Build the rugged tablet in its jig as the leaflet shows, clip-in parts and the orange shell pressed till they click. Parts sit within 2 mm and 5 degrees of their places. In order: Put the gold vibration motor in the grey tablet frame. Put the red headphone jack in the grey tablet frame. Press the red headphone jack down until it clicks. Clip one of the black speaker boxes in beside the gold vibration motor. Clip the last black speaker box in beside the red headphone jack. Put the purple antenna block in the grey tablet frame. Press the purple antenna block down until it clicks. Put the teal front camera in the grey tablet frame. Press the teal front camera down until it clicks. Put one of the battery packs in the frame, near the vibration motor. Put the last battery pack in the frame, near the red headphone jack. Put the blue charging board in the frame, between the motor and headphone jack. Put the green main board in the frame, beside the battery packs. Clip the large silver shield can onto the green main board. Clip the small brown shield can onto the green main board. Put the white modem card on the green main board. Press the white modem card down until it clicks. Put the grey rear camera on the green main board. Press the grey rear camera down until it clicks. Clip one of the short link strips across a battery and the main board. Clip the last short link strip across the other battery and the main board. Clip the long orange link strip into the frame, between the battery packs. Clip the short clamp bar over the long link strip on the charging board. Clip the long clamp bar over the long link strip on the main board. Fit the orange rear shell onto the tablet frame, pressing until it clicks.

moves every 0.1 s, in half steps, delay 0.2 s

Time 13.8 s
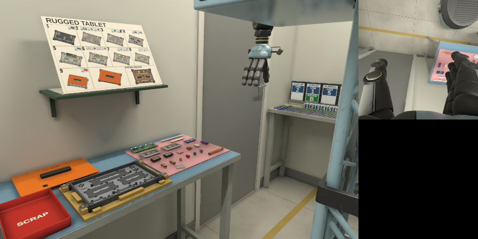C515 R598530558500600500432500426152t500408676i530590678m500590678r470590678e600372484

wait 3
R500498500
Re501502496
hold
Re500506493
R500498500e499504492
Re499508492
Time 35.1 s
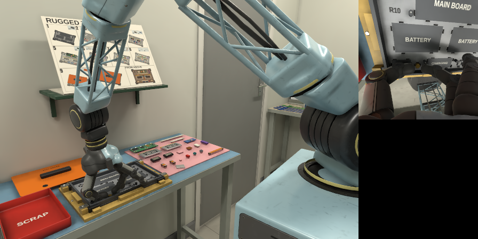C515 R442609424511599510573485567013t500480658i530611668m500516660r470611668e488456359

Ri500508494r500508494
R500496500
R500492500i500502498r500502498
R500482500
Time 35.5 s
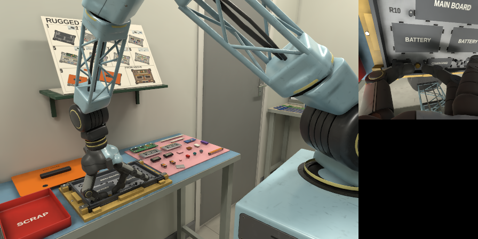C515 R442609424511599510573485567014t500480658i530623658m500517660r470623659e488455359

R500472500
R500458500
R502450501
R502464501
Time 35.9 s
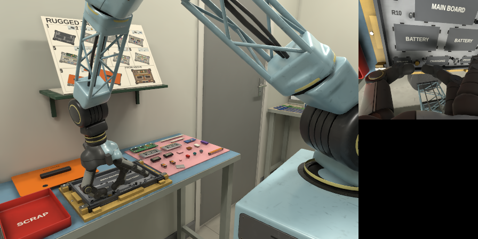C515 R442605423511599510573485567014t500480658i530624657m500517660r470624657e490454358

hold
hold
hold
R507490507
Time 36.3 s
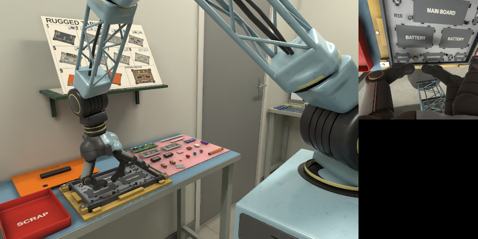C515 R443599424511599510573485567014t500480658i530624657m500517660r470624657e493450357

R513480519
R526480536
R540484551499500502500
R551490566
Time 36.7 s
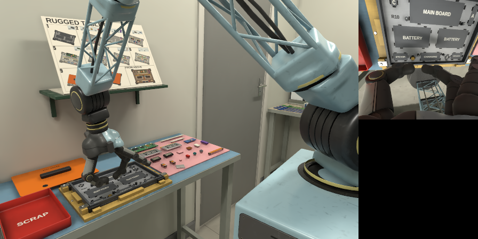C515 R445596427511599510573485567014t500480658i530624657m500517660r470624657e495448359

R560494574
R562498578
R563498581
R563498581499500502500
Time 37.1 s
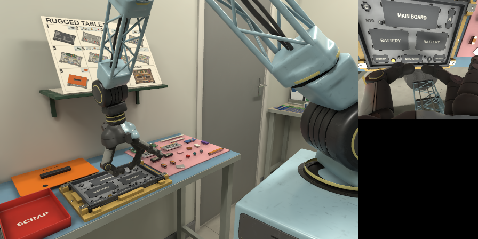C515 R455594440510599510573486567014t500480658i530624657m500517660r470624657e498445367

R563500581
R563500581
R563500581
R563500581499500502500
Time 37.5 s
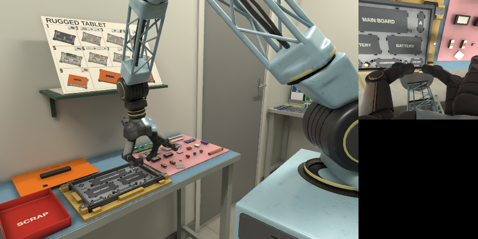C515 R468594457509599509573487567014t500480658i530624657m500517660r470624657e501443379

R564500582
R564500582499502502500
R564500580
R563500581
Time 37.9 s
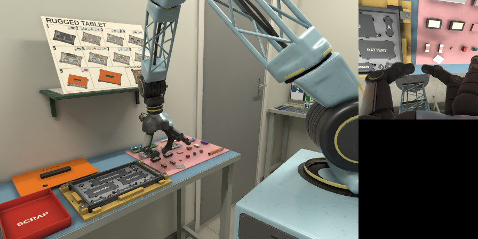C515 R483595477508599508573489567014t500480658i530624657m500517660r470624657e506443396

R563500581500500500500
R561502580
R560506577499500502500
R555508568
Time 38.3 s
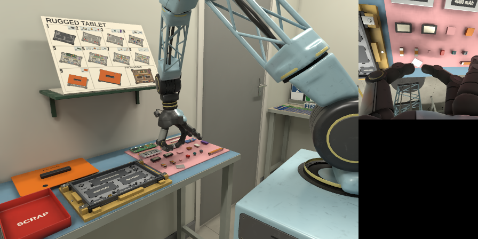C515 R495595492508599507573489567014t500480658i530624657m500517660r470624657e509444406

R545512557
R530516541
R520520527
R511514513
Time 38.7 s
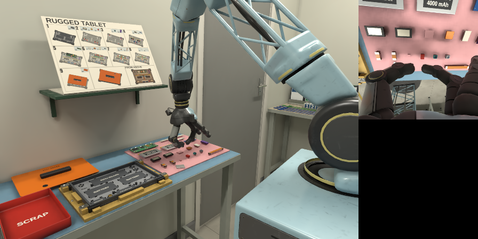C515 R505597505507600507573490567014t500480658i530624657m500517660r470624657e513447418

hold
hold
hold
hold
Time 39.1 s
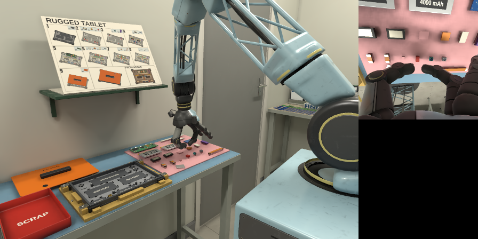C515 R507599507507599507573490567014t500480658i530624657m500517660r470624657e513449422

R502508501
R502520501
R503530502
R504534501502498501500
R503534500
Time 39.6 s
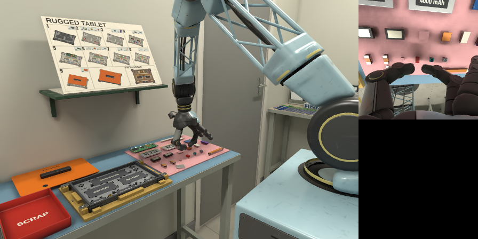C515 R507602508507599507573490567014t500480658i530624657m500517660r470624657e513450422

R502530501
R502524501
R502518501
R502510501
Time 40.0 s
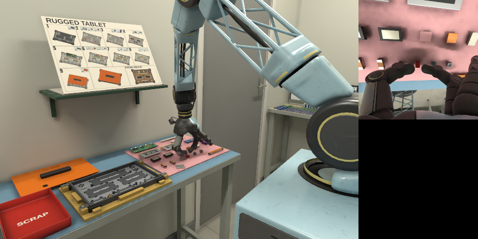C515 R508609508507599508573490568014t500480658i530624657m500517660r470624657e512453426

hold
hold
hold
Rt500504500m500496500
Rt500505500m500495500
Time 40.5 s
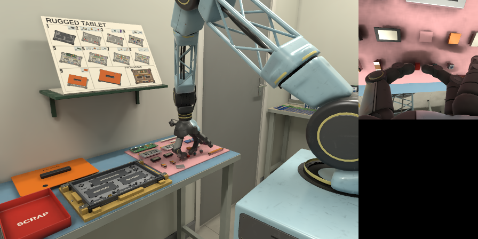C515 R508610508507599508573490568014t500480658i530624657m500517660r470624657e511455427

Rm500495500
Rt500504500m500495500
Rt500504500m500495500
Rt500499500m500498499
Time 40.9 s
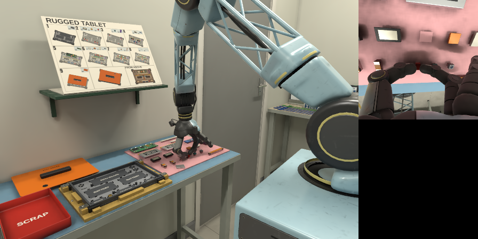C515 R508610508507599508573490568005t500484658i530624657m500513660r470624657e511455427

Rt500501498i500497502m500496497r500497502
Ri500493506m500495496r500493506
R501500498t500502498i500493506r500493506
R501498498t500504498i500492506m500494497r500492506
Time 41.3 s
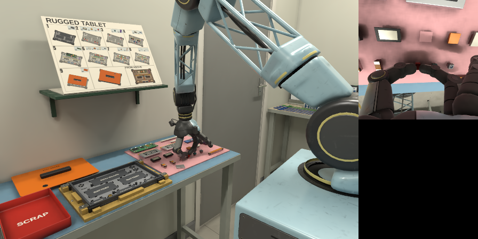C515 R508610508507599508573490568005t500484658i530622659m500512660r470622659e511454427

R500488500t500505498i500492506m500493497r500492506
R498474499i500492506r500492506
R493462490500492500500i500492505m500492496r500492505
R484458474497478500500t500505497i500492505r500492505
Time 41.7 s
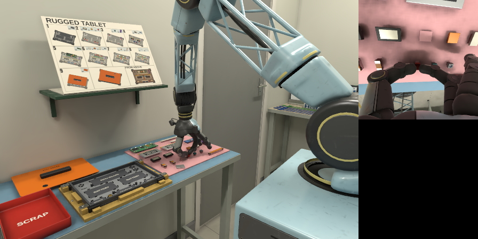C515 R508609508507599508573490568005t500484658i530613666m500512660r470613666e512454427

R473464461496462499500i500492505r500492505
R468474452494448498500i500492505r500492505
R465484448492440497500
R467490450491438499500
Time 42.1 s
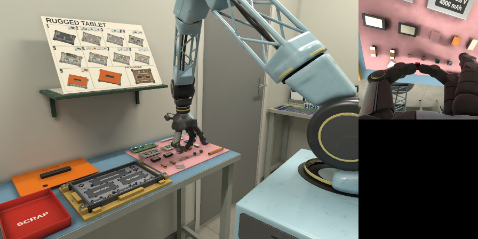C515 R504601502505600507558491581004t500484658i530604672m500511660r470604672e515447422

R468494455493438500500
R471496458494438501500
R473500459494438501500
R472500460494438501500
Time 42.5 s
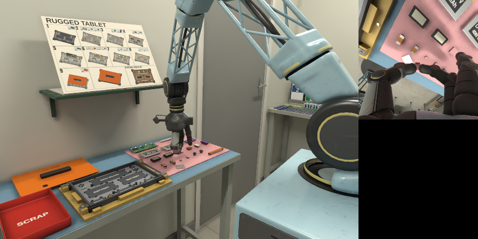C515 R496599491504600505510495599004t500484658i530599675m500511660r470599675e521441418

R473500461494438501500
R476500461494438501500
R477500464493438503500
R475498465495438504500
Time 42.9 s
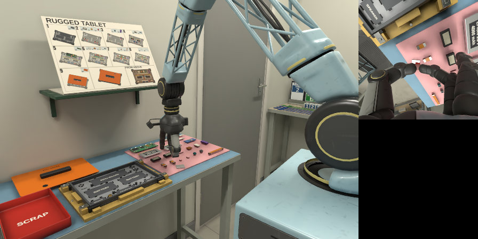C515 R491599483502600503470498595004t500484658i530599675m500511660r470599675e525439419

R475498465496438502500
R475500463498438503500
R475502463497438505500
R477500464497438505500
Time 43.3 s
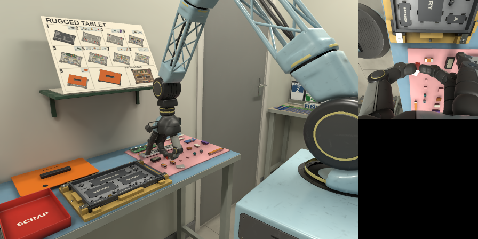C515 R485599475499600500427499568004t500484658i530599675m500511660r470599675e530437421

R477498464498438503500
R475500463498438503500
R473500461498438506500
R473500461498440506500e510500507
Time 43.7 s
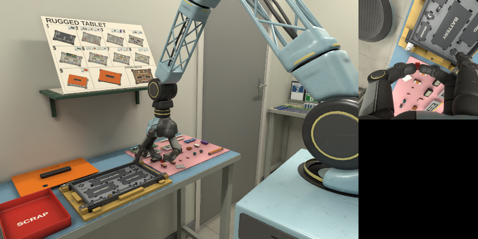C515 R481599468497600498406498534004t500484658i530599675m500511660r470599675e533437422

R473500459498440506500
R471502458499438504500
R471502458501438506500
R466504454500438507500
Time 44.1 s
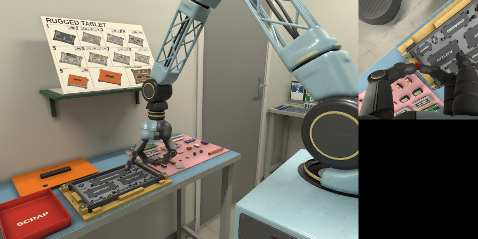C515 R474599458495600496402494483004t500484658i530599675m500511660r470599675e535437424

R468506452500444507500
R470510456500450507500
R475514460499460504500
R482518470500470503500
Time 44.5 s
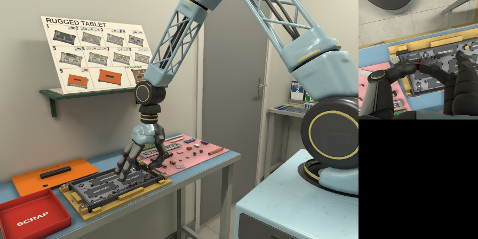C515 R468600450493600494415491448004t500484658i530599675m500511660r470599675e536438426

R488516482500482503500
hold
R498502499499498502500
R500500500t500506497m500493497
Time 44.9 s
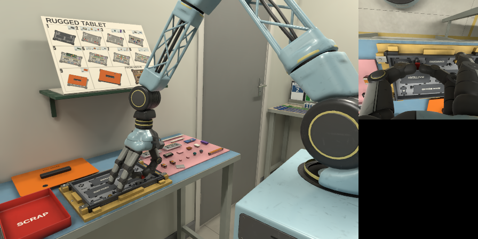C515 R465603444492599493427489433004t500484658i530599675m500511660r470599675e534440428

hold
Ri500505497r500505497
Ri500506497r500506497
Rm500492496
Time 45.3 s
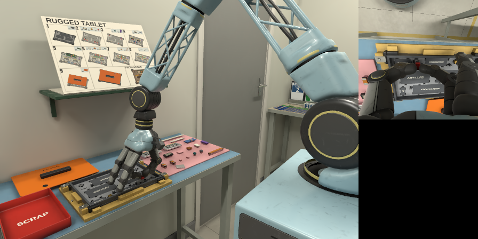C515 R465603444492599493427489432004t500484658i530600675m500512661r470600675e534440429

Ri500505497r500505497
Ri500505497r500505497
Ri500505497r500505497
Ri500505497r500505497
hold
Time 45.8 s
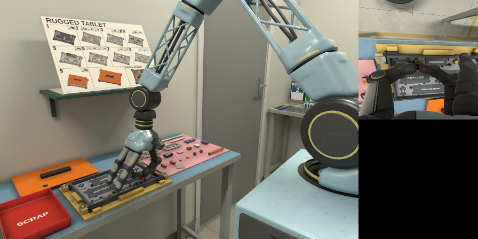C515 R465603444492599493427489432004t500484658i530607671m500512661r470607671e534440429

hold
hold
Ri500502499r500502499
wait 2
Ri500502498r500502498
Ri500502498r500502498
Ri500503497r500503497
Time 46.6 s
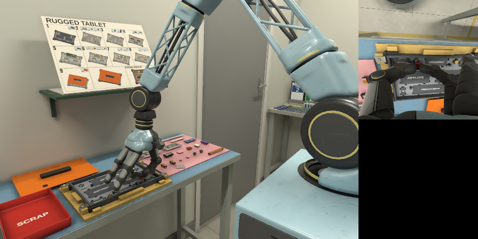C515 R465603444492599493427489432004t500484658i530613667m500512661r470613667e534440429

Ri500505496r500505496
hold
hold
R502506501
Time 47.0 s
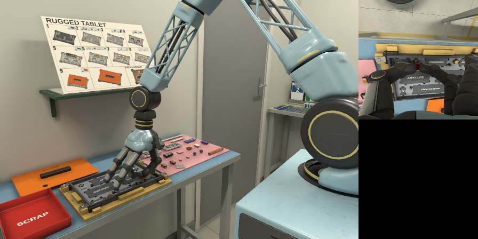C515 R465603444492599493427489433004t500484658i530616664m500512661r470617663e534440429

R503514502
R503520502501502498500
R502520501
R500516500
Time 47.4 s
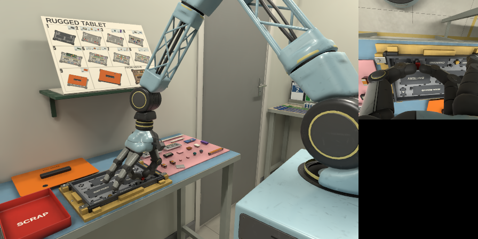C515 R465605445492599493427489432004t500484658i530618662m500512661r470618662e533441430

R500512500
R500506500
hold
hold
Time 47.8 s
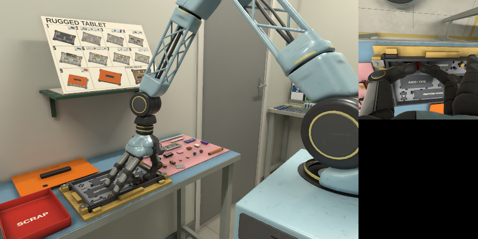C515 R465609445492599493426490433004t500484658i530618662m500512661r470618662e531443430

Rt500504498i500504497m500494497r500504497
Rt500501499i500501499m500498499r500501499
Rt500499500i500499501m500501500r500499501
hold
Rt500498500m500502500
